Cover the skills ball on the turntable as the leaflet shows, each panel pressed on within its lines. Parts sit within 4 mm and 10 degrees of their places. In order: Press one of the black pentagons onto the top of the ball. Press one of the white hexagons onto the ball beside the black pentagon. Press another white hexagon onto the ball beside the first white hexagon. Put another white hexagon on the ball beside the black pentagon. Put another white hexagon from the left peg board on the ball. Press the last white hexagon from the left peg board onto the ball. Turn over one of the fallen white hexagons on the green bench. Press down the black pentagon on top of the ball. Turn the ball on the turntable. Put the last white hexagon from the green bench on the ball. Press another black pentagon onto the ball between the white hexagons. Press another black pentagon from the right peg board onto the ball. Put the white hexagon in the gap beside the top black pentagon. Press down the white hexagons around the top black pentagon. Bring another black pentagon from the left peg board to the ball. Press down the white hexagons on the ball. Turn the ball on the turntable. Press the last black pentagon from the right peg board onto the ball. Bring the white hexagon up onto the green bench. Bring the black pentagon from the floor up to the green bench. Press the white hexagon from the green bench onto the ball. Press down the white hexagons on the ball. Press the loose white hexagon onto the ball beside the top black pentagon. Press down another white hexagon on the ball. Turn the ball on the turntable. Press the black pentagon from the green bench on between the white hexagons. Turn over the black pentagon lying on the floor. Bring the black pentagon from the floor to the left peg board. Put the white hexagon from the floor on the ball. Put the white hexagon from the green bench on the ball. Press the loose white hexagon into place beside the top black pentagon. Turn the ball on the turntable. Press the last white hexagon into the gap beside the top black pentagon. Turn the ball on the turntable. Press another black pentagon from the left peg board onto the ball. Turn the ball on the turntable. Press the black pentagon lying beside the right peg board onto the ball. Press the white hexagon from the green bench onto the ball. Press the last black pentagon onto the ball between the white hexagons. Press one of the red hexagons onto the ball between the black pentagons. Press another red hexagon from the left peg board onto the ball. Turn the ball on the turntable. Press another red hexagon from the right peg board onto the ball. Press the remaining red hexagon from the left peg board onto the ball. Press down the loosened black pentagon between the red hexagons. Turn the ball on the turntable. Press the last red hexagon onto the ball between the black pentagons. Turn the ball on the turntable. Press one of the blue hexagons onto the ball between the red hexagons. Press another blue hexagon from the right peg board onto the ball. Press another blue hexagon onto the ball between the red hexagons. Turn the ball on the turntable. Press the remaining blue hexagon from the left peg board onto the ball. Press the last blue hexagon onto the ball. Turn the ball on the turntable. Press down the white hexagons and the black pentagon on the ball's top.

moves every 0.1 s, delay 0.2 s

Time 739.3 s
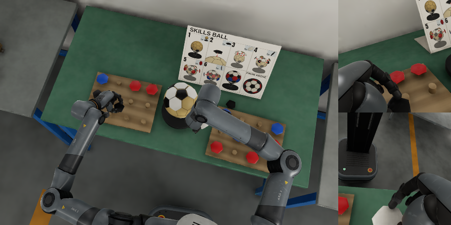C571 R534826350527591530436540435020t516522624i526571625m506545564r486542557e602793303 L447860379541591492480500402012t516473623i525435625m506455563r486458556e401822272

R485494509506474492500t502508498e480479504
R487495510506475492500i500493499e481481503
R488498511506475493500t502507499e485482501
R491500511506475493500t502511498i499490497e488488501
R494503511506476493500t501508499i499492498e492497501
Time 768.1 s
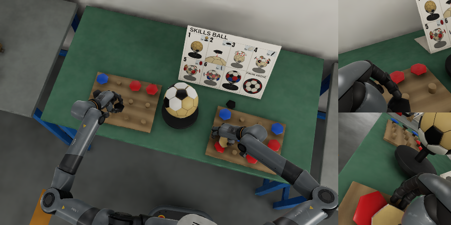C571 R564885346492600494415497553057t517510624i527584625m506583625r487540567e636805270 L447860379541591492480500402012t516473623i525435625m506455563r486458556e401822272

hold
Rt500499499
hold
Rt500502500i500497500m500498500
R501500499t500505501i500498500
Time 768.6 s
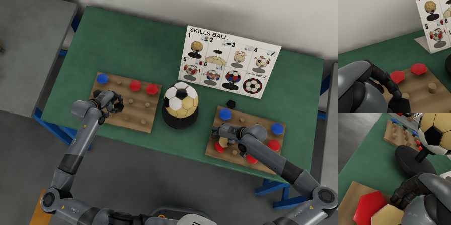C571 R564885346492600494415497553057t517510623i527584625m506583625r487540567e636805270 L447860379541591492480500402012t516473623i525435625m506455563r486458556e401822272

R502500498t500509500i500496499m500496499r500500497
R503500498t501511499i500495499m500495499
R503500498t501507500i500497500r500500497
R502500499t501508499i500495500m500494500r500500497
R502500499t500504500r500500497
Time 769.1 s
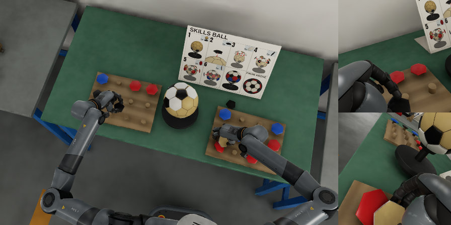C571 R565885346492600494415497553044t517519623i526578624m506579624r487540564e637804269 L447860379541591492480500402012t516473623i525435625m506455563r486458556e401822272

R502500499t500507499i500495500m500495500r500500497
R502500498t500503500r500500497
R502500498t500506499i500495500m500495500
R503499499t500503500m500497500r500501497
R503499499t500505499i500495499m500495499
